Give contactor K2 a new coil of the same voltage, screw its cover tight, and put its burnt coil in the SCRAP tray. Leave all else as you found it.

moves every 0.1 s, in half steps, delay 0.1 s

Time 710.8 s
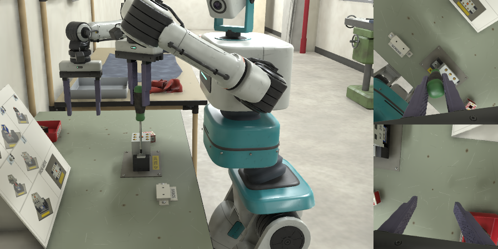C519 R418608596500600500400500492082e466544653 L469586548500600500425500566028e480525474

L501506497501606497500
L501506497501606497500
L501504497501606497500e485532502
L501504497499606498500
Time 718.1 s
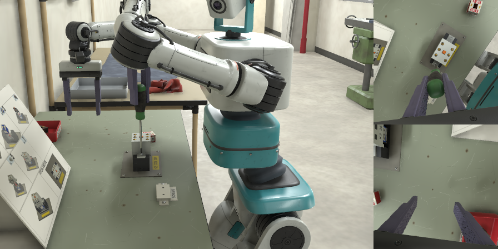C519 R418608596500600500400500492082e466544653 L469585548501600499559500581028e476532475

L501498502500398500500e516470495
L501498502501398502500
L500498500501398502500e517470497
L500500500500398500500
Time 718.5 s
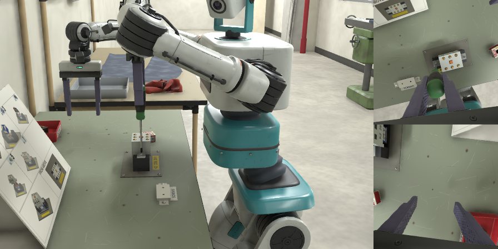C519 R418608596500600500400500492082e466544653 L469585548500600500484500599028e480525474

L500500500499398498500
L500500500500398500500
L501500502500398500500
L500500500500398500500e519470505
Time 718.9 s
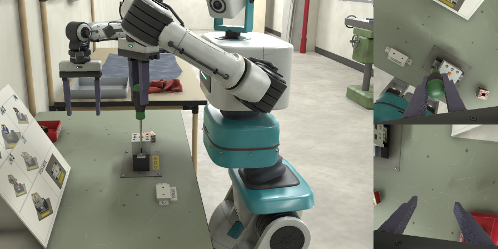C519 R418608596500600500400500492082e466544653 L469585548501600501425500566028e482522474

L498498501500398500500
L500498500500398500500e523466507
L500500500500398500500
L500500500500398500500e526466512
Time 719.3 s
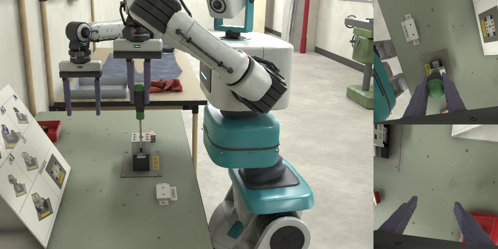C519 R418608596500600500400500492082e466544653 L469585548500600501401500484028e488513475

L500500500500398500500
L500498500500398500500e528466515
L500498500500400500500
L500498500500400500500e531466520
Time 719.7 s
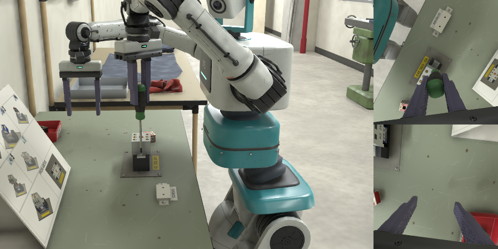C519 R418608596500600500400500492082e466544653 L469585548499600501441500419028e494506478

L500500500500398500500
L499500498500398500500
L499500498500406500500e510492508
L500506500500442500500
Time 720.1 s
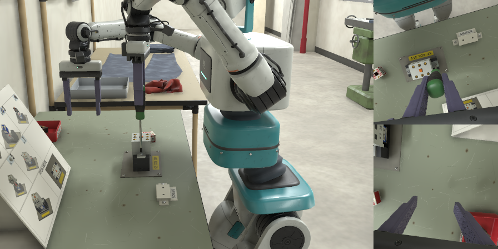C519 R418608596500600500400500492082e466544653 L469585548499600500515500401028e499500481

L500514500500480500500
hold
L500506500
hold
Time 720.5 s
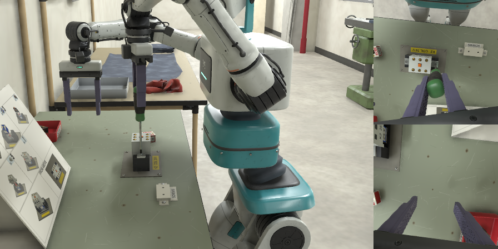C519 R418608596500600500400500492082e466544653 L469586548499600500532500405028e499501482

hold
L500506500500544500500
L500506500500590500500
L500506500502604499500e464538475
L499506498502606499500
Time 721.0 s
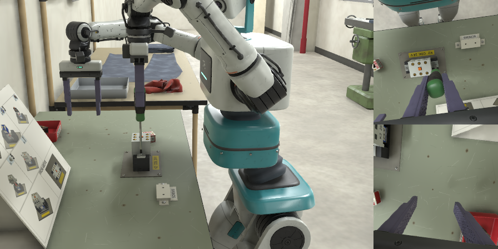C519 R418608596500600500400500492082e466544653 L469586548499600500500500400028e495504480

L500506500502606499500e468538482
L500506500502606499500
L500506500500606500500e472536489
L500506500502606499500
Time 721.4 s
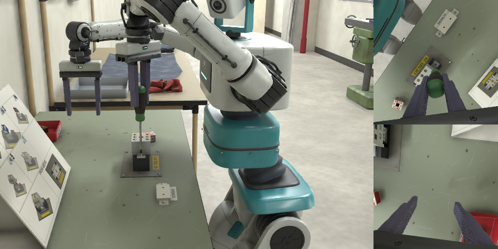C519 R418608596500600500400500492082e466544653 L469586548499600500422500437028e488513475

L500506500501606497500e474536492
L500506500501606497500
L502506499500606500500
L502506499502606499500e480536494
